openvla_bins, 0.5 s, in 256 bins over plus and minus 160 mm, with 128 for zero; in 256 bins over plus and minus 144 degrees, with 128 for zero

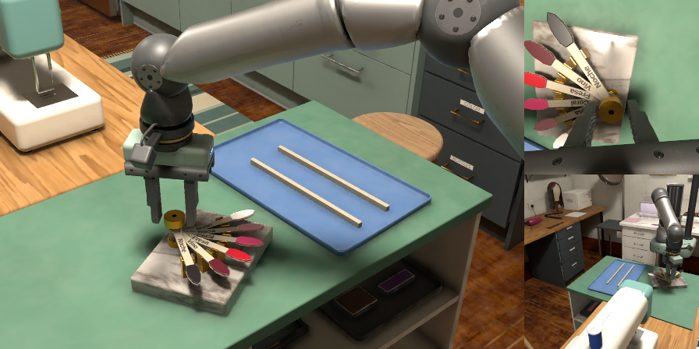R -122 55 979, -1 84 54, -99 -8 11, 38. Camera 1451, 1 -84 -54

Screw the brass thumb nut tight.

128 128 128 128 99 110 0
